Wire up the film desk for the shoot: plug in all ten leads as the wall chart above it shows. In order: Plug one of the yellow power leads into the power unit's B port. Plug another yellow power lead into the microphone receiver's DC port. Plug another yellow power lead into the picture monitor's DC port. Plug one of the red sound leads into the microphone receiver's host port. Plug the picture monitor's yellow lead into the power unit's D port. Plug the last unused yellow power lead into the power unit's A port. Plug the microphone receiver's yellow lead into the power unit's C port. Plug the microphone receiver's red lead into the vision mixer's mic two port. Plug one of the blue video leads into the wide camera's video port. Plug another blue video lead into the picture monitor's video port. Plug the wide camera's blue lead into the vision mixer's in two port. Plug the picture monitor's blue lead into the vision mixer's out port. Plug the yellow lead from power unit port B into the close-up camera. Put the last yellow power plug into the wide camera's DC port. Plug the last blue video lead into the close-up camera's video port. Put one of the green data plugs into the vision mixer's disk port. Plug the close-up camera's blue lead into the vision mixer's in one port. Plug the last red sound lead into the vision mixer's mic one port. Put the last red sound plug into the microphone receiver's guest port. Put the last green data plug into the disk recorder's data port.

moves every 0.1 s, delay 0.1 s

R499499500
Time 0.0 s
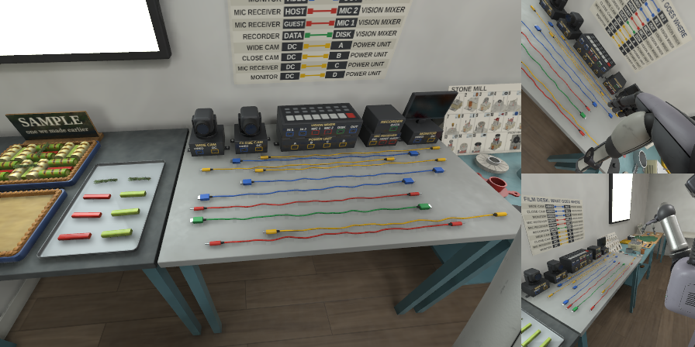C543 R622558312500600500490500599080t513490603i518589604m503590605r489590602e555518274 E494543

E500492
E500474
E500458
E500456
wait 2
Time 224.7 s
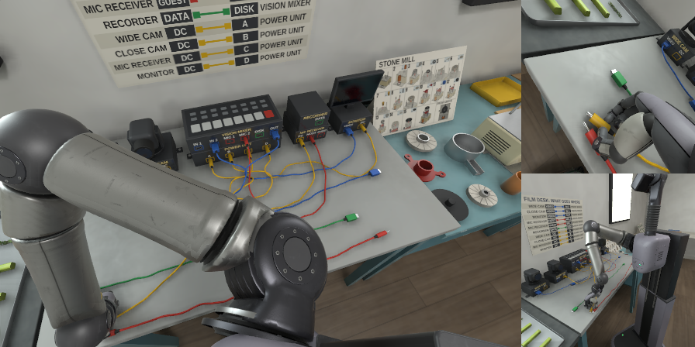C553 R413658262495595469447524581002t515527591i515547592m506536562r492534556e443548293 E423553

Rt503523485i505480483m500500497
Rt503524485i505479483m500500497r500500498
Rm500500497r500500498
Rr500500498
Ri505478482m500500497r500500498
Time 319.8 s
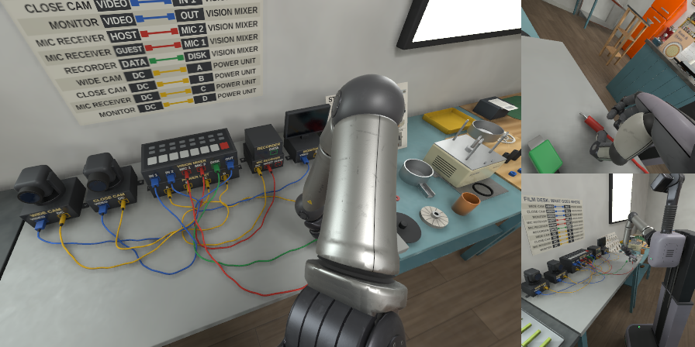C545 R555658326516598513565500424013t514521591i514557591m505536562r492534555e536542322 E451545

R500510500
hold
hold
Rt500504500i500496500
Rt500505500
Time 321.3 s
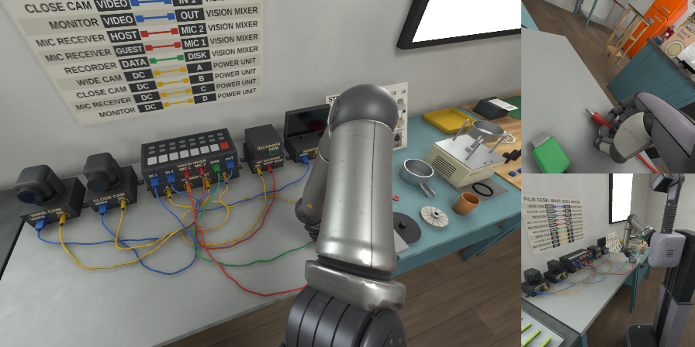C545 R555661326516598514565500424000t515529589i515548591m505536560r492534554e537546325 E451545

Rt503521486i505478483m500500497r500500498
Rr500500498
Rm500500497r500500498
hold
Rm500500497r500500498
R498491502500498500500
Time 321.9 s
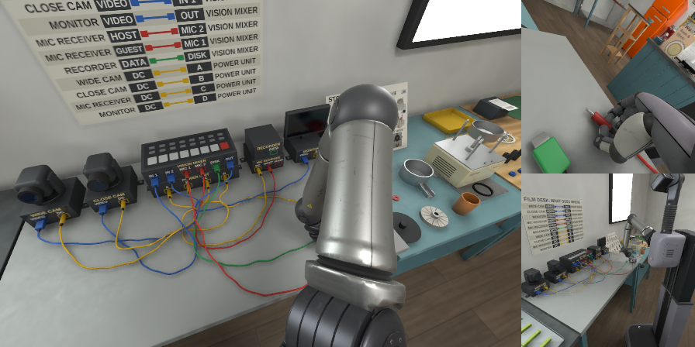C545 R555661326516598514565500424000t515530590i516547592m505536556r492534551e537546325 E451545

R496478507501495500500
R491470518501489501500m500501499r500501498
R486471531502481502500
R481480543503475503500
R477489551503471504500
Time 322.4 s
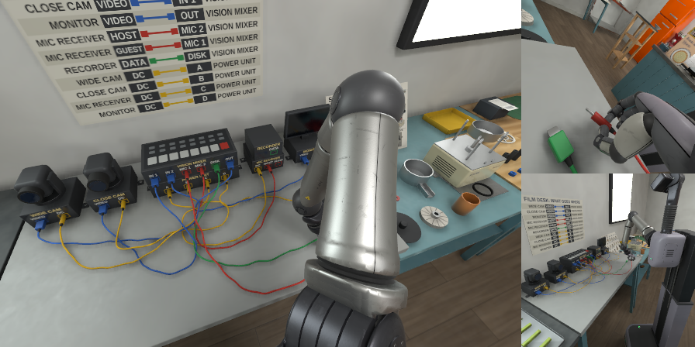C545 R553653331513598516573502432000t515530590i516547592m505537553r492535548e535540321 E451545

R475494555503470505500i505478482r500501499
R474497558502469505500
R473498560502469505500
R472498561502469505500
R473499561502470505500
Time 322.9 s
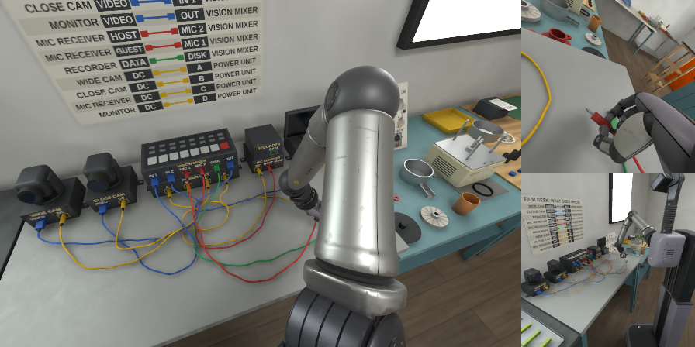C545 R543651355498598522595509469000t515530590i516547592m505537553r492536547e533539322 E451545

R473499560501470506500
R474500558501470506500
R475500557500469506500
R478503552500473505500
R482507545500479504500
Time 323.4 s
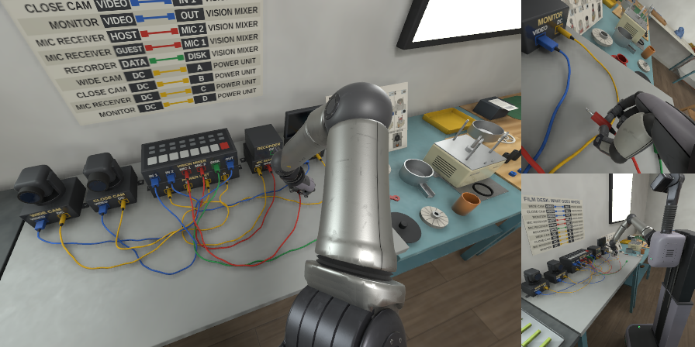C545 R531651380481597518598517512000t515530590i516547592m505537553r492536547e536547325 E451545

R487508533500486502500
hold
R497502507501497501500
hold
hold
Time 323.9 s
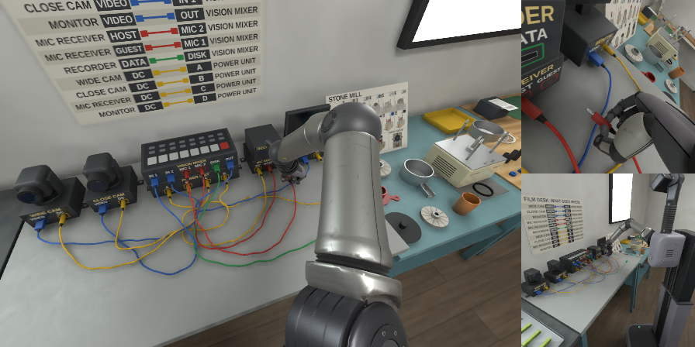C545 R526653393475596512593520531000t515530590i516547592m505537553r492536547e536555328 E451545

hold
R498503506
R496506514
R493508522500499500500
R492508526
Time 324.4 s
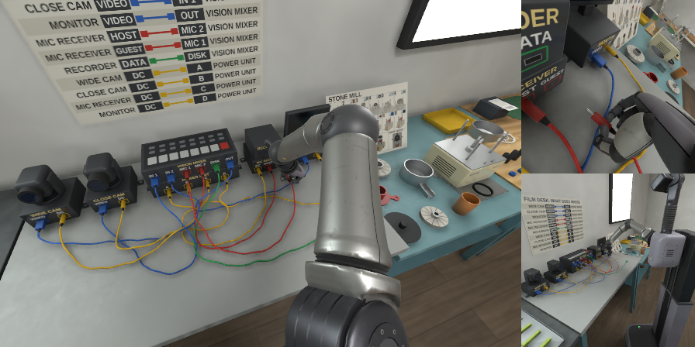C545 R525654395474596513593521531000t515530590i516547592m505537553r492536547e535557329 E451545

R491506526
R492504525t502521486i505478481r500501500
R493501521
R494500517
R495499513
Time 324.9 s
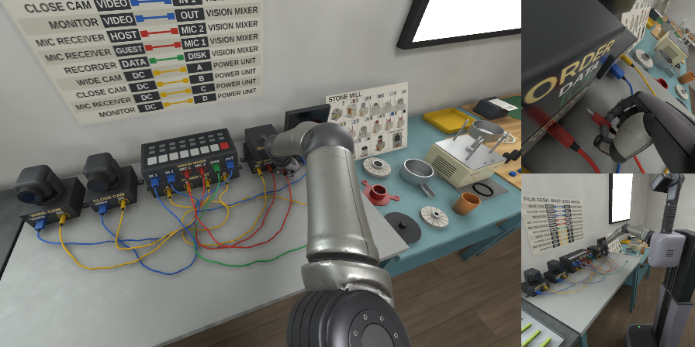C545 R522657406474596512592521532000t515530590i516547592m505537553r492536547e529567332 E451545

R495499511
R495499510
R495499509
R493499509
R492500508
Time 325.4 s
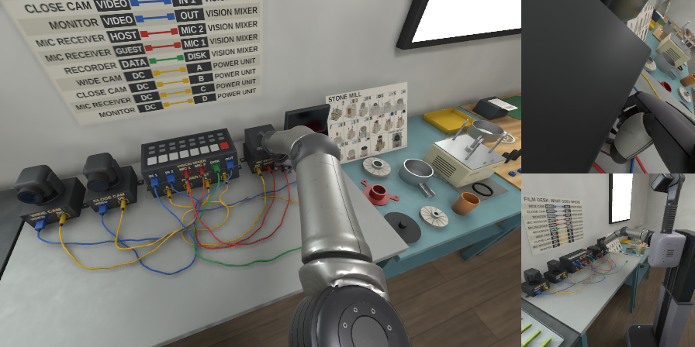C545 R520657411474596512592521532000t514530590i516547592m505537553r492537547e525573333 E451545

R490499509
R487499509
R486499508
R486500505
R486500504t505521486i505478483
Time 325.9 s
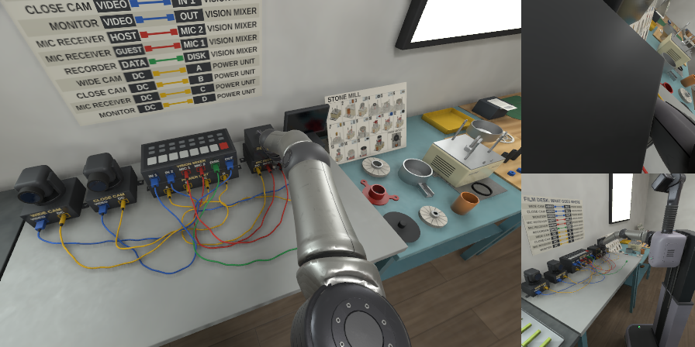C545 R519658414475596512593520531000t512530589i515548592m505537553r492537547e521578334 E451545

hold
R487500504
hold
hold
R495499501t505515490i504481487
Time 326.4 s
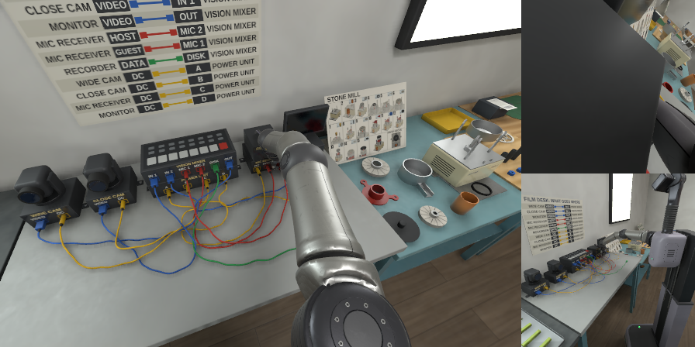C545 R518658414475596513593520531000t512531589i515549592m505537553r492537547e520579334 E451545

R502498498500500500500t502506497i502492497
R503498497t500499500i500500501
R503496496t499498500i499502500
R505485491t499497500i499503499
R508474488501500498500t500500499i500499499
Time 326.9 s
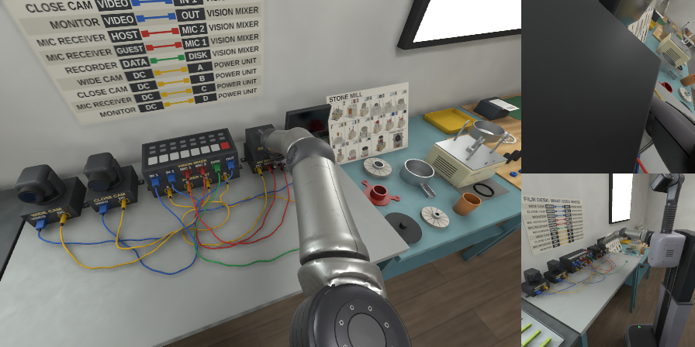C545 R520656412475596513593521531003t512529589i515551592m505537553r492537547e525574332 E451545

R502471495502500494500t500496500i500504499
R493478504503500490500t500488501i499512499m500499504r500499504
R489488508503500491500t501488502m500500505
R492495506t501490502m500500506r500499504
Rt501496500i499503500m500500505r500499504
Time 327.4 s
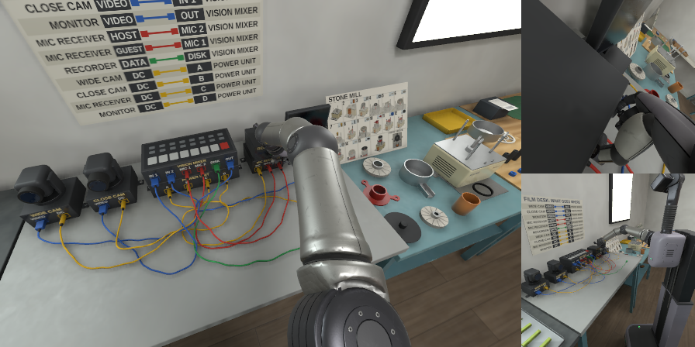C545 R520648412483597516594511531019t512518590i514562591m505537557r492536550e524568332 E451545

Rm500500504r500499504
Rr500499503
Rr500499502
Rm500500501
hold
R500498498
hold
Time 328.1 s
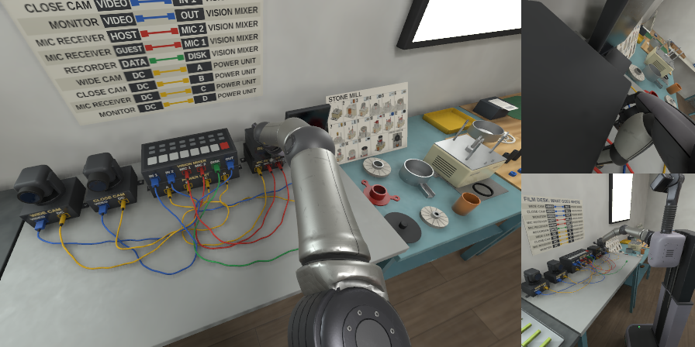C545 R519648413484597516594510531022t513515590i513563591m505537562r492534555e523569332 E451545

hold
R500499498
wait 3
Rt501498504i500503505m500500504
Rt501492511i501511512m499503519
Rt502482513i503519512m498523536
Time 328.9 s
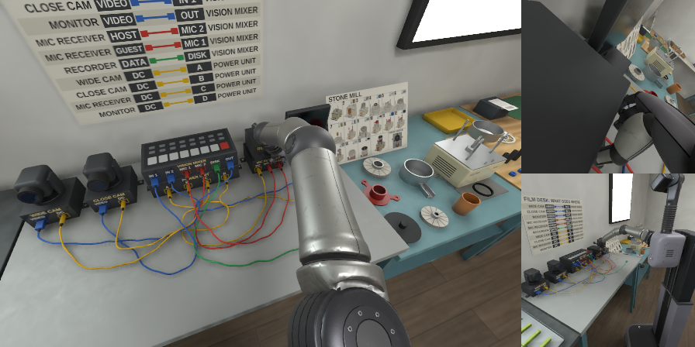C545 R519648413484597516594510531023t513515591i513564592m505537563r492534555e523569332 E451545

Rt500479509i504520507m499544537
Rt500482503i505511503m500547523
Rt498491500m502531506
Rt499496499i503502500m502515500
hold
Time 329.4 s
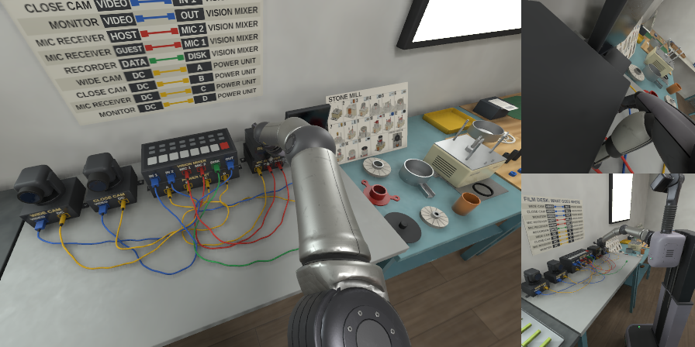C545 R519648413484597516594510531080t514490604i519587605m504583606r492534555e523569332 E451545

R501499496500501500500t499504501i501497500m500495500
R505498483500509500500t499513501i500487501m500489500e503487498
R512497467500518499500t500516501i500487501m500489500e506476496
R517495452499526498500i500489500m500488500
R521494444499530497500t500511500i500490500m500488500
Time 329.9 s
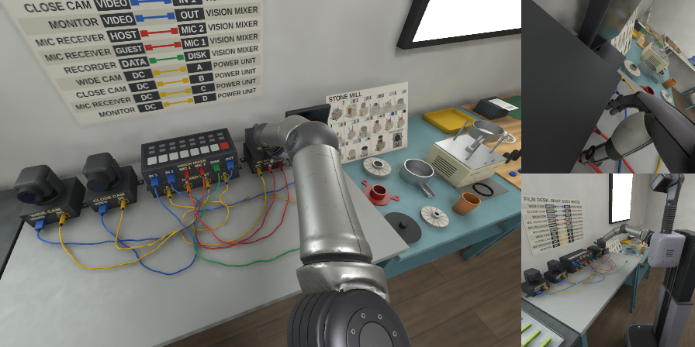C545 R521648408486597518597510523064t513501605i520577606m505579605r492534555e524565332 E451545

R523494440499532497500t500513500i500490500m500488500
R524495439498533497500i500489500m500489500
R525495438498534497500t500510499i500496499m500495499
R524494438497534498500t500501500i500496500m500497500e517479490
R524494438497534498500t500507499i500494499m500495499
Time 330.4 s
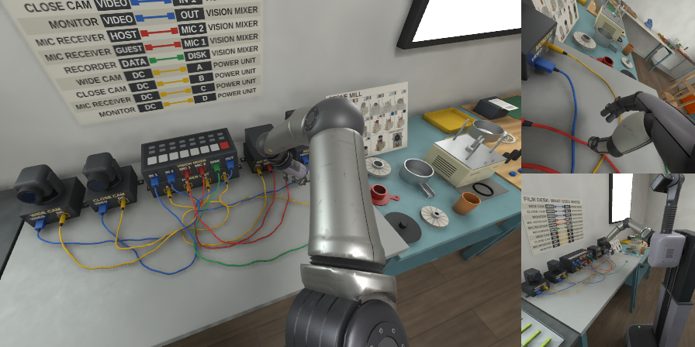C545 R530646385497598520597507479032t513517605i520562606m505562605r492534555e530552328 E451545

R524494438497534498500t502519495i499487498m500489497r500500498
R523495440497534498500t500506499i500497499m500497499r499500500
R523495442497534498500t499494501i500504501m500503501r500500501
R522497444497534499500m500506502
R521499446497533499500
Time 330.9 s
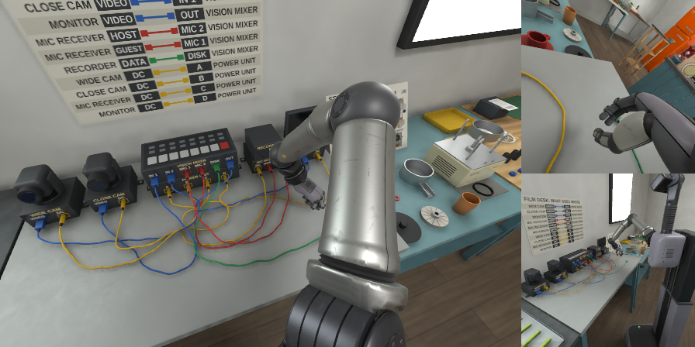C545 R540644360508598516576504435018t513526603i520556605m505557604r491534555e538545323 E451545

R518506453497530499500
R514512463497524499500t500501500i500499500m500499500
R508512477498515500500m500498500
hold
R500502496499503500500
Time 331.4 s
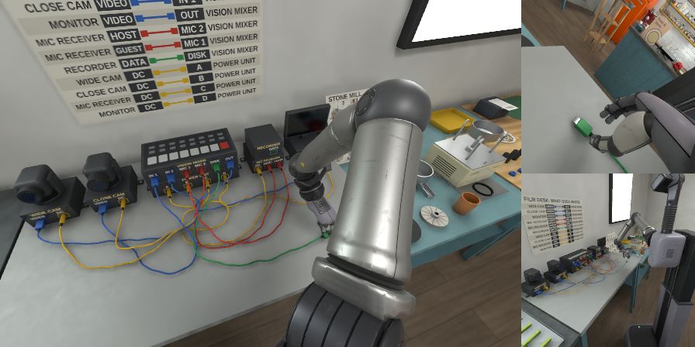C545 R548647342514599508546501411027t512520604i520559606m505559605r492534556e545543320 E451545

hold
hold
hold
hold
R503506501
R507513503
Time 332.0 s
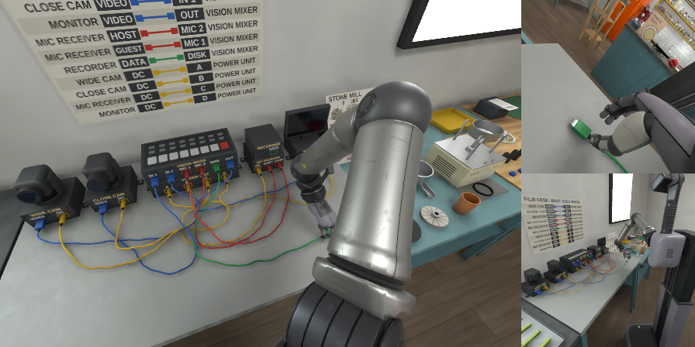C545 R548647341514599506543500410026t512520604i520559606m505558605r492534556e545544321 E451545

R508520503501500500500
R507523503
R504521501
R502516500
R500509499
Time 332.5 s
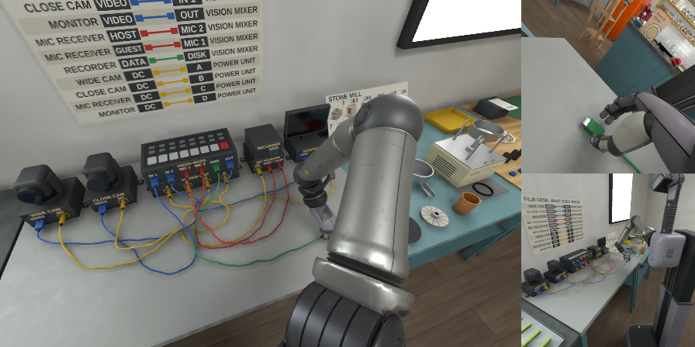C545 R551655342514599507543500410026t512520604i520559606m505558605r492534556e546550323 E451545

hold
R499501500
Rt500503500i500495500m500496500
Rt500504500i500494500
Rt500504500i500494499m500496500
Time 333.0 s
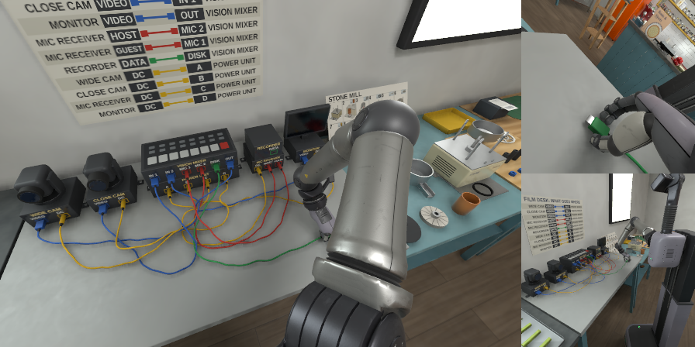C545 R551657343514599507543500410024t512521604i520558606m506558605r492534556e547552324 E451545

Rt500504500i500494499m500496500
Rt500504500i500495500m500496501
Rt500499500i500501500m500496501
Rt501504499i500499499m499500500
Rt502513496i499495498m499497498r500500498
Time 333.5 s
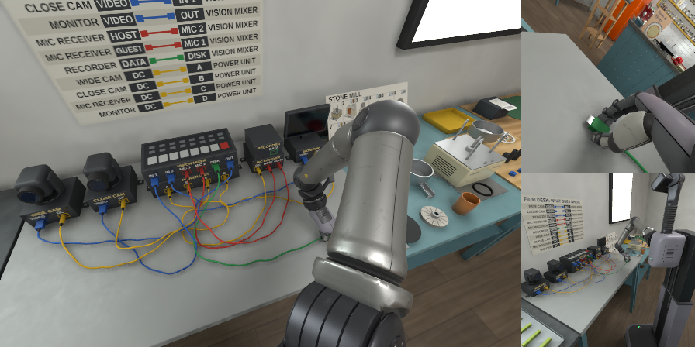C545 R551657343514599507543500410016t512524605i520552606m506552605r492534556e547552324 E451545

Rt502521493i499490497m499493496
Rt502522492i498489496m500491496r500500497
Ri498488496
Rm500490496r500500498
Rr500500498
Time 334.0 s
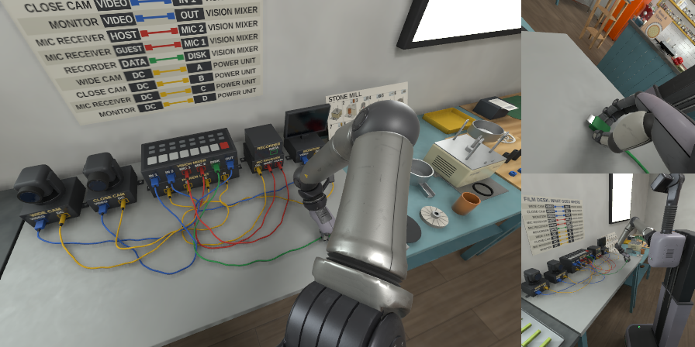C545 R551657343514599507543500410013t512527604i520552605m505552604r492534553e547552324 E451545

Rr500500498
hold
Rm499491497r500500498
hold
R498492501500498500500
R496477504500494500500m499491496r500501498
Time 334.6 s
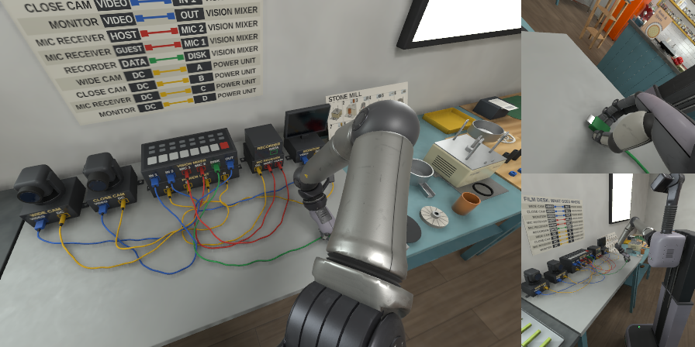C545 R551657343514599507544500410012t512526604i520551605m505552605r492534549e547552324 E451545

R492467511500488500500
R487466519500480500500
R482472526500474499500
R479480531500470499500r500501499e480489501
R478485534500469499500
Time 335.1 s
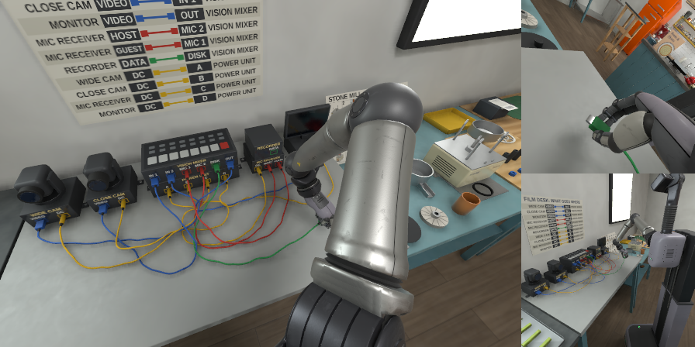C545 R546646350512599510564500423012t512526604i520551605m505552605r492535548e543545322 E451545

R476487535501469500500
R475487536501469500500
R475487538501469500500
R475487539500468500500
R475487539500468500500
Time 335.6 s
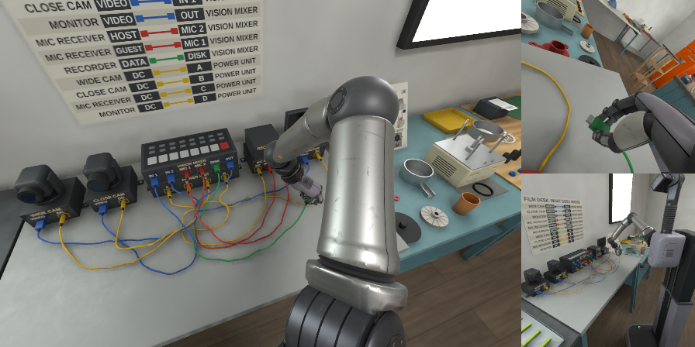C545 R537641366506599515591500459012t512526604i520551605m505552605r492536547e536543323 E451545

R475488538501469500500
R476488536501469500500
R477489535501469500500
R478490535501469500500
R479494535501471500500
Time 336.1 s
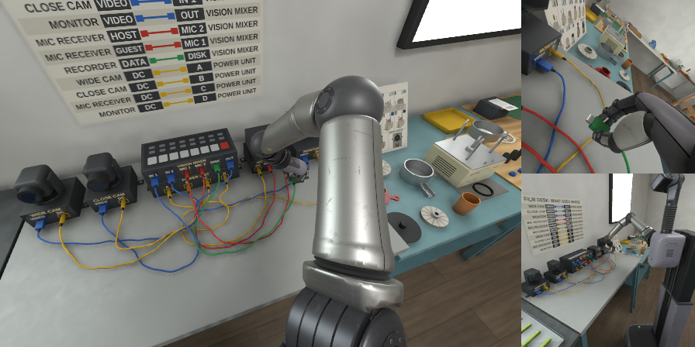C545 R525636383498599516600500508012t512526604i520551605m505552605r492536547e531543324 E451545

R481500534501476500500
R485503527501483500500
R491503516
hold
hold
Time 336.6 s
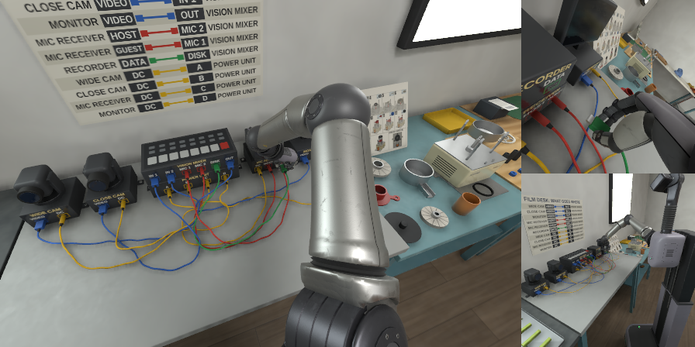C545 R520637393495599516595500531012t512526604i520551605m505552605r492536547e528547326 E451545

R500499499
hold
R500500500
R498500507500499500500
R496500515
R495500522
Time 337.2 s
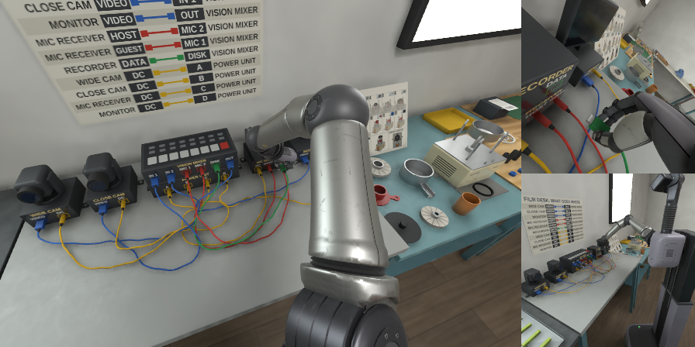C545 R520637394495599516595500531012t512526604i520551605m505552605r492536547e528548327 E451545

R493500527500499500500
R493500527
R492500525500499500500
R493499521
R494499516t501520492m500491496
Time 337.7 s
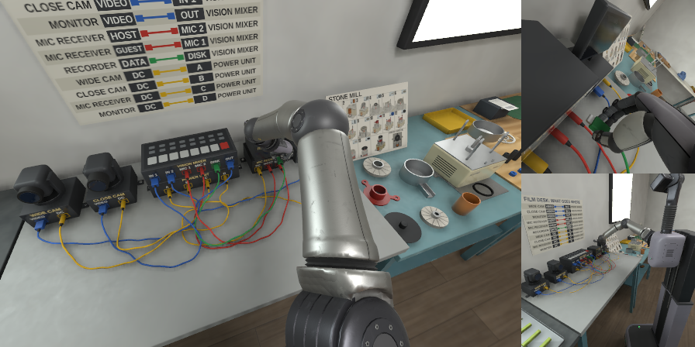C545 R517637405495599516595500532012t512526604i520551605m505552605r492536547e523556330 E451545

R495499511
R496499508
R497499506
R498499504
R498498503
